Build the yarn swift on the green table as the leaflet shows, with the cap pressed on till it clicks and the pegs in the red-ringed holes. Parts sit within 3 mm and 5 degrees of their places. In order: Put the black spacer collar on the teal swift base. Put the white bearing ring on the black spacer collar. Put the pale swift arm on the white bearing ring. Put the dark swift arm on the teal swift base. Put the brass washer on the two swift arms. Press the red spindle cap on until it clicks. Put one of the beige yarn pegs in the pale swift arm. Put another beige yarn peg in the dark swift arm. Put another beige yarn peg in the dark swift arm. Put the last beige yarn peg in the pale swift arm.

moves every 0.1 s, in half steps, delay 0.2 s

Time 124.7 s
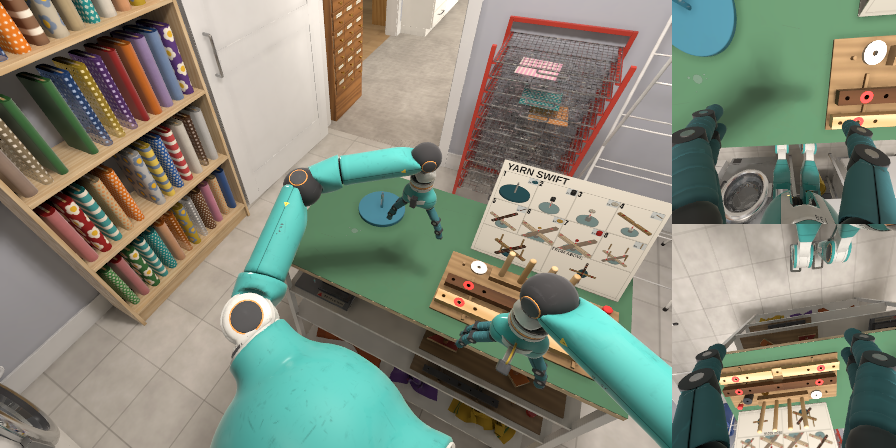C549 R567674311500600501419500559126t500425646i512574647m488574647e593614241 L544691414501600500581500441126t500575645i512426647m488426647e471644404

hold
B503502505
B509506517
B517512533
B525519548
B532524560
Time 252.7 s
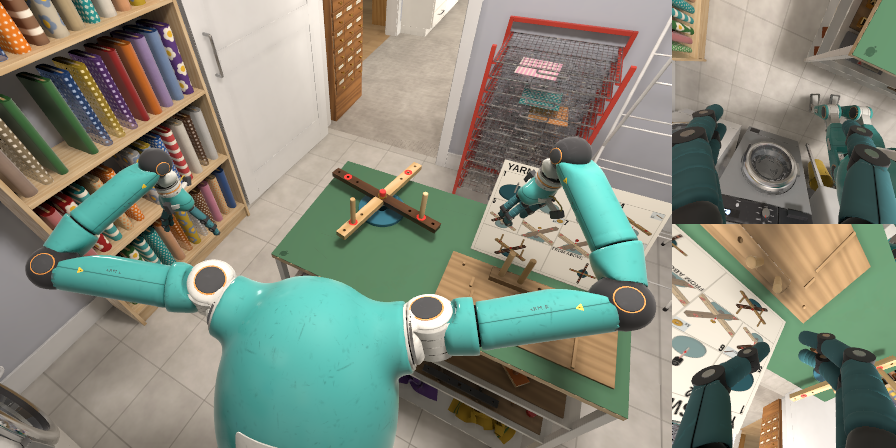C549 R608676402491598519405497469031t500475645i512524646m488524647e613644323 L385686413501600500598499479126t500575645i512426647m488426647e343647354

R552572450
R542582461
R527584474
R512578488
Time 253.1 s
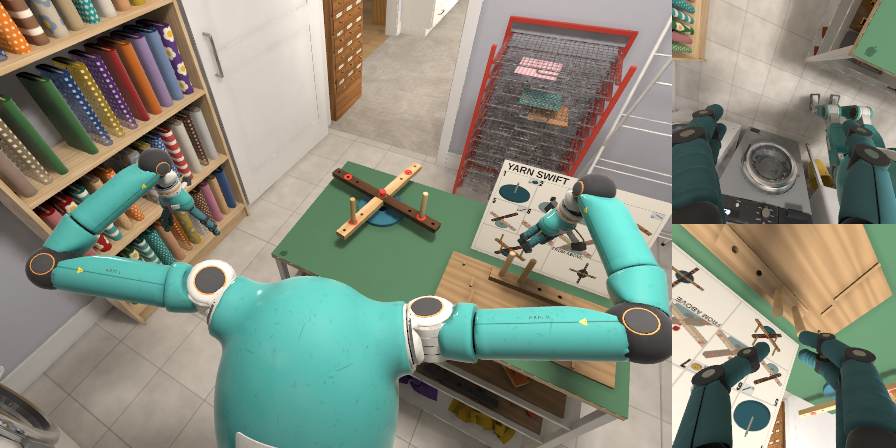C549 R620691391492598520405499469031t500475645i512524646m488524647e609639308 L385686413501600500598499479126t500575645i512426647m488426647e343647354

R503566496e504508499
R500552498
R500532500
R500516500
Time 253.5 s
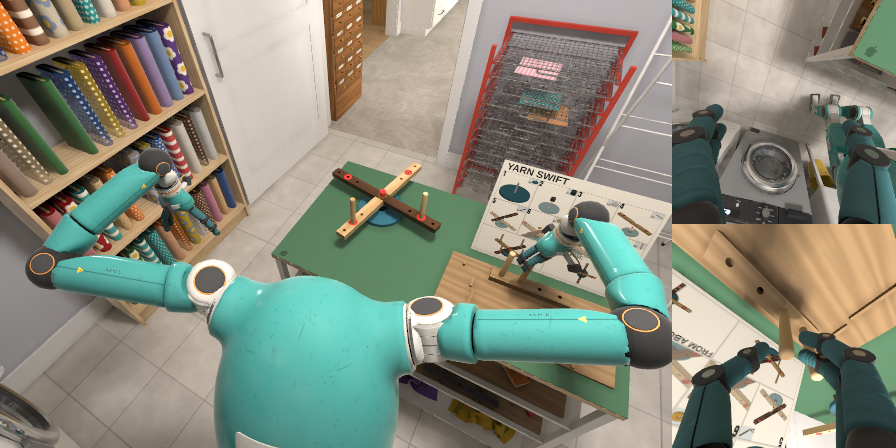C549 R622708389492598521405499469031t500475645i512524646m488524647e609639306 L385686414501600500598499480126t500575645i512426647m488426647e343646354

hold
R500502500
hold
hold
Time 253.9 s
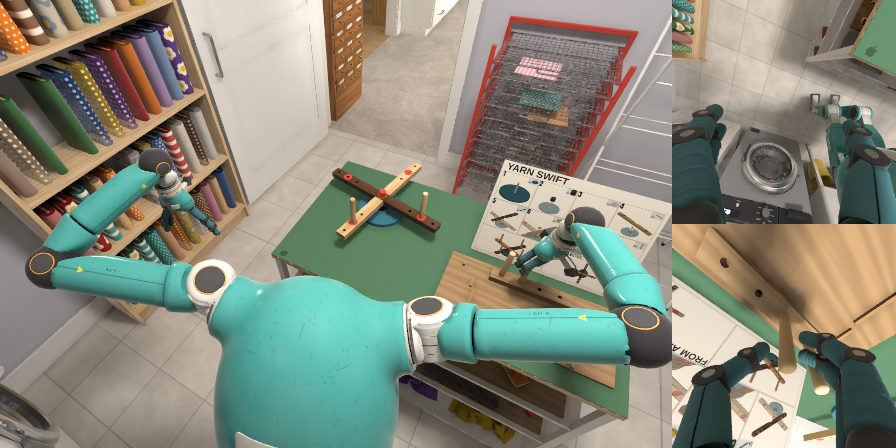C549 R622710389492598520405499469031t500475645i512524646m488524647e609639306 L385686414501600500598499479126t500575645i512426647m488426647e343646354

hold
Rt500504500i500496500m500495500
hold
Ri500496500m500495500
Rt500504500i500496500m500495500
Ri500496500m500495500
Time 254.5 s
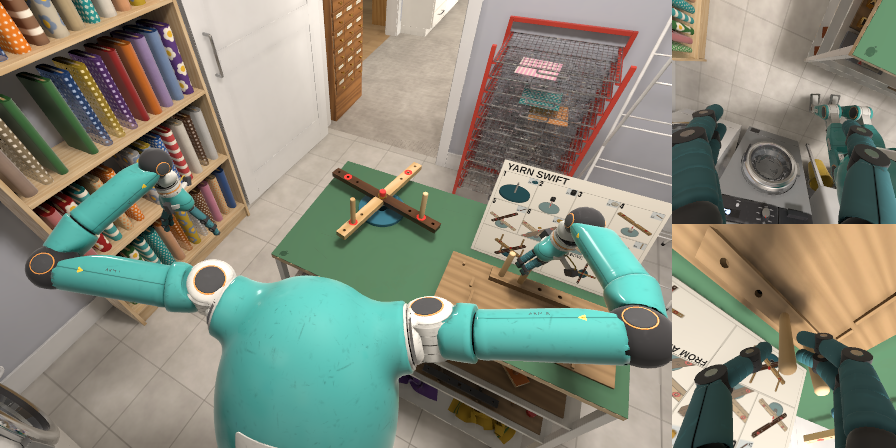C549 R622710389492598520405499469025t500479645i512521646m488520647e609639306 L385686414501600500598499479126t500575645i512426647m488426647e343646354

Rt500504500i500496500m500495500
Rt500504501i500496501m500495500
Ri500496501m500495500
Rt500504500i500495500m500495500
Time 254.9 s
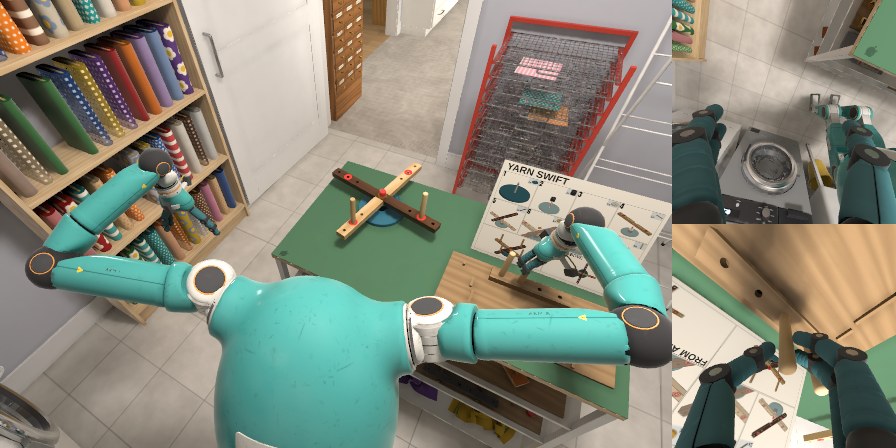C549 R622710389492598520405499469016t500483645i512517646m488515647e609639306 L385686414501600500598499479126t500575645i512426647m488426647e343646354

Rt500505500i500494500m500497500
Rt500508497i500493498m500494498
Rt500517492i500487494m500488494
R500490500t500522488i500483491m500484492
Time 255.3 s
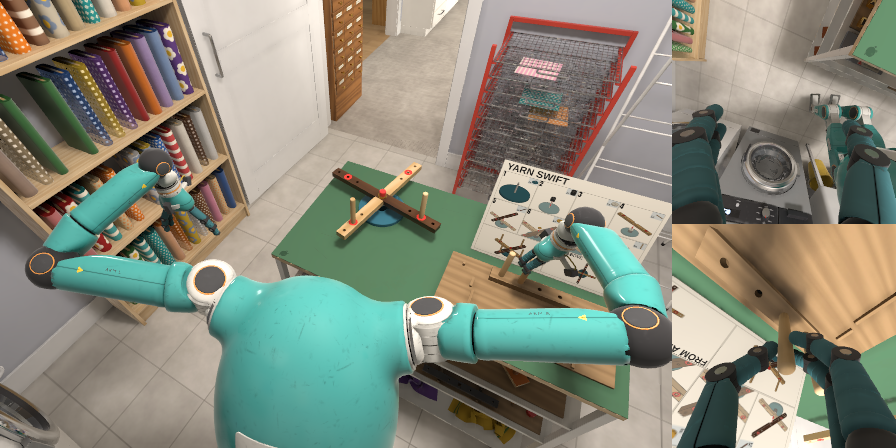C549 R622710389492598520405499469009t500486646i512513647m488511647e609639306 L385686414501600500598499479126t500575645i512426647m488426647e343646354

R500470500t500518491i500485493m500488494
R500452500502504500500i500484493
R498444500500508500500t500519491i500482493m500488495
R494448497500516502500t500519490i500482492
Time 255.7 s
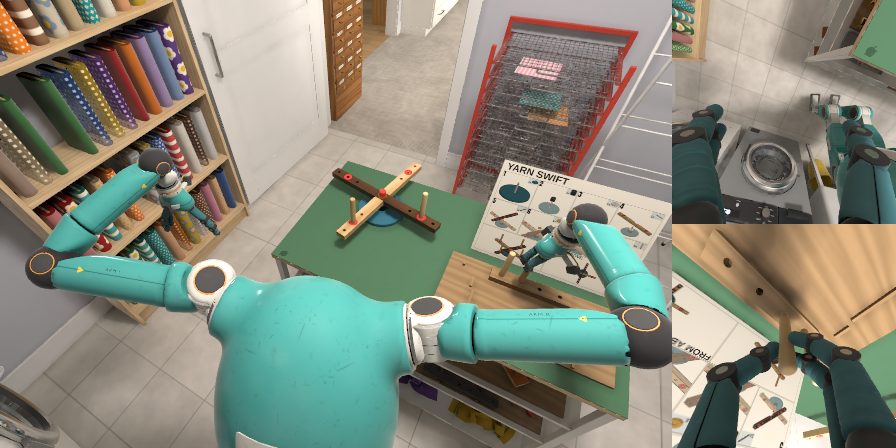C549 R622705389492597521405499470004t500488644i512513646m488507645e608638305 L385686414501600500598499479126t500575645i512426647m488426647e343646354

R487456492500526502500
R482464485498532502500
R477468482497534504500t500513494i500485494m500493497
R473472481497534504500t500512495i500486494
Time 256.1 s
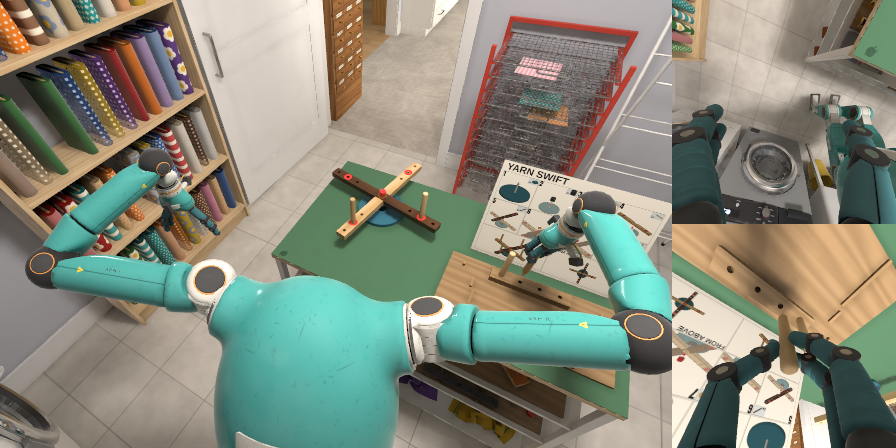C549 R621696388494598521401498484004t500489644i512513647m488507645e607637303 L385686414501600500598499479126t500575645i512426647m488426647e343646354

R471476481497534504500e487494479
R469482480497534504500t500512495m500494498
R467486480497532504500
R465488478496532501500
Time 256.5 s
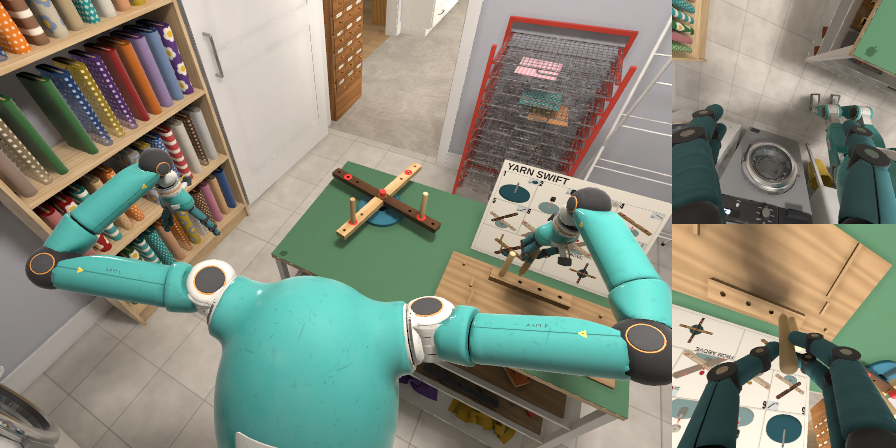C549 R615690383497598521401495509004t500488645i512513647m488507645e604634298 L385686414501600500598499479126t500575645i512426647m488426647e343647354

R463488477496534501500t500511495i500487495
R465490478497530504500
R467492480497522504500m500495498
R474494485498512502500
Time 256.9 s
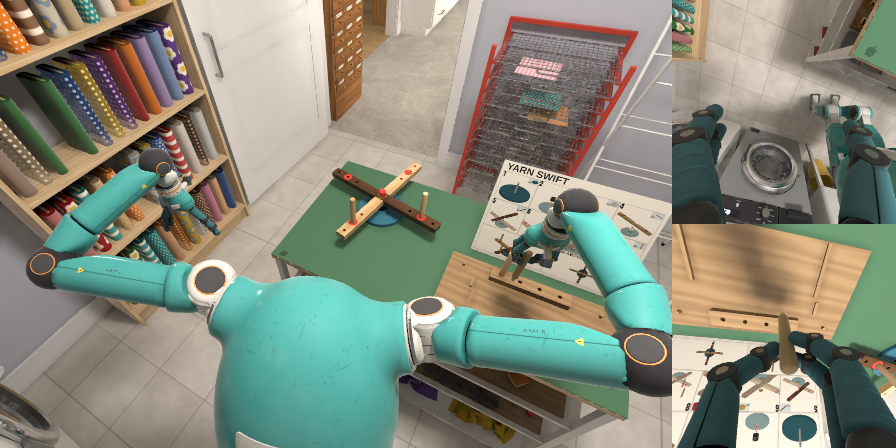C549 R607688378501598518406494533005t500488645i512513647m488507646e600631294 L385686414501600500598499479126t500575645i512426647m488426647e343647355

hold
hold
hold
R500500500
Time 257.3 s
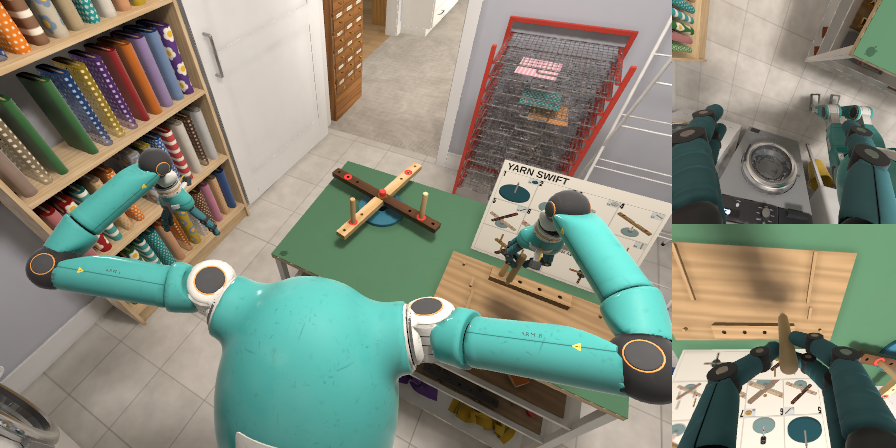C549 R603687376501599517409494541005t500488645i512513647m488507646e598629291 L385686414501600500598499479126t500575645i512426647m488426647e343647355

hold
Rt500510496i500488495 B501502501
R500500500500502500500 B502506502
B504511504
Rm500496498 B506515505
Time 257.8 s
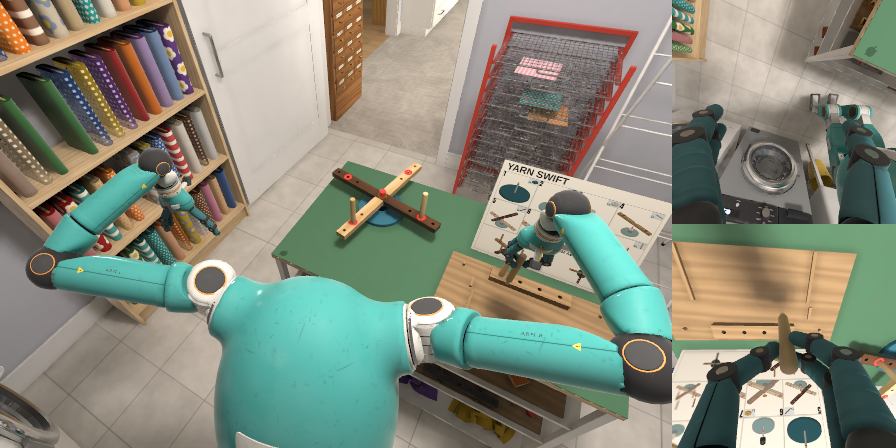C549 R603687376501599517409494540005t500488645i512513647m488507646e598630292 L385686413501600500598499480126t500575645i512426647m488426647e343647355

B507519507
B508523508
B510527510
B511529510
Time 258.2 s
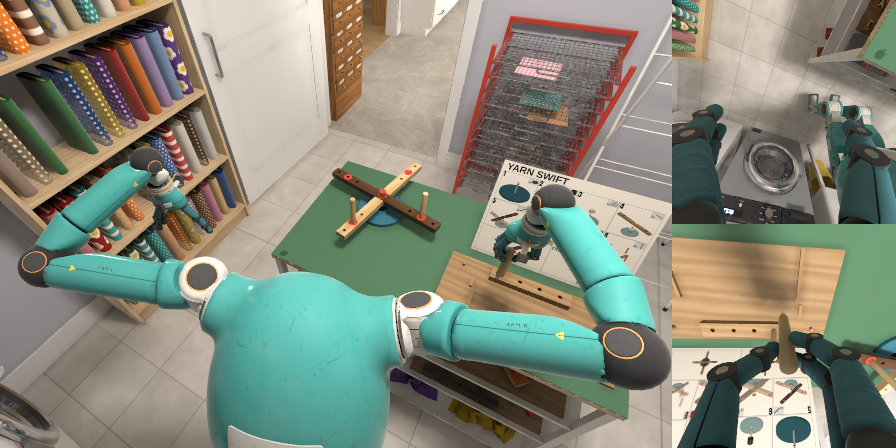C549 R597687381501599517409494540005t500488645i512513647m488507646e592629297 L378686416501600500598499481126t500575645i512426647m488426647e337647356

B512532511
B513535512
B514537513
B514538514
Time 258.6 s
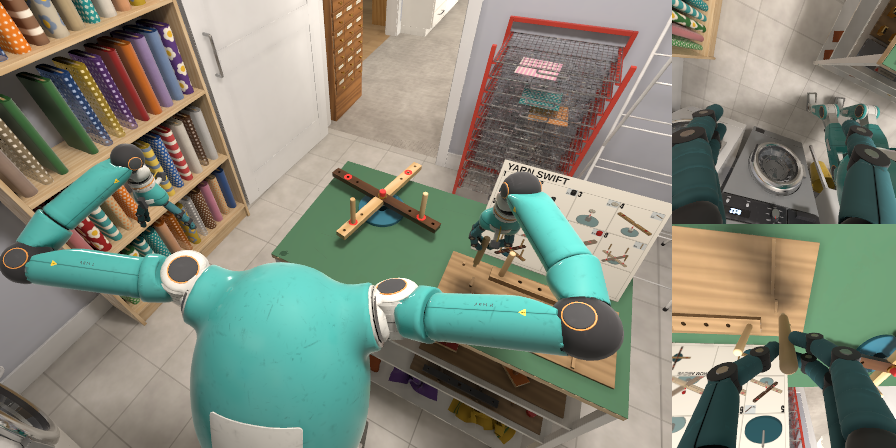C549 R584687392500599517407494537005t500488645i512513647m488507646e582629308 L364686420501600500599499484126t500575645i512426647m488426647e325647359

B514538514
B514538514
B514538514
B514537514
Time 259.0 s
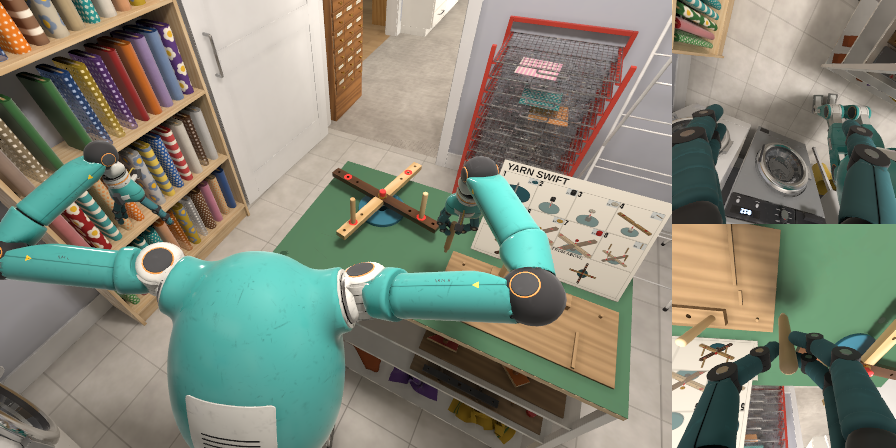C549 R564687407499599517406494533005t500488645i512513647m488507646e564629325 L343686425501600501599499489126t500575645i512426647m488426647e305647363

B514537513
B513535512
B512532511
B511529511
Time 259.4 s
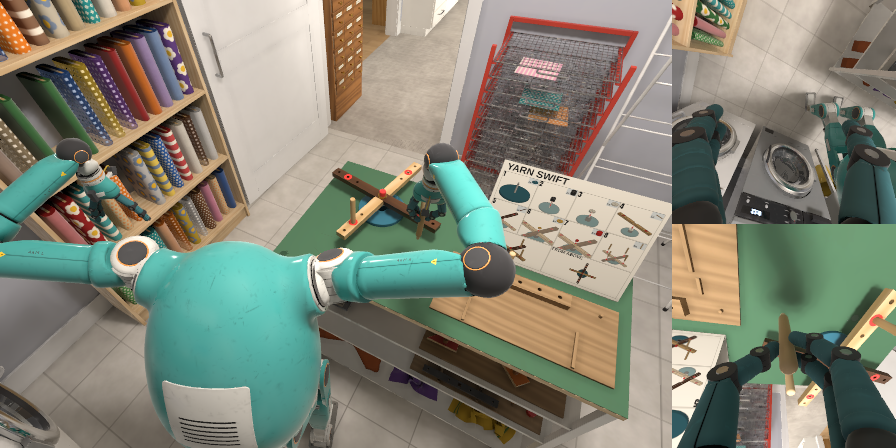C549 R545687420499599517405494529005t500488645i512513647m488507646e549629337 L324686429501600501600499492126t500575645i512426647m488426647e289647365

B510526510
B509522508
B507519506
Ri500487495m500496499 B505514505
